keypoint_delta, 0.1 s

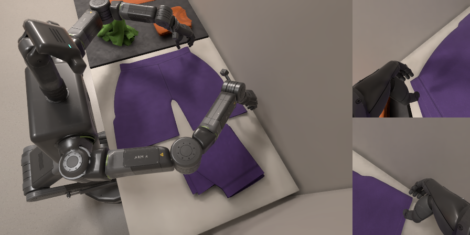R 311 826 454, -1 100 0, 94 1 34, 46, tips 15 16 124, 21 77 125, 4 78 125, -12 78 122, -28 80 109. L 58 826 810, 0 100 0, -94 0 -34, 46, tips 15 -16 124, 21 -77 125, 4 -77 125, -12 -78 122, -28 -80 109. Base. Camera 1682, 1 91 42, 100 -2 0

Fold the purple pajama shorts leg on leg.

R503504501501501501501501501t499500500i500500500m500500500r500499500l500500500 L502504500499499500499499499t499500500i500500500m500500500r500500500l500500500
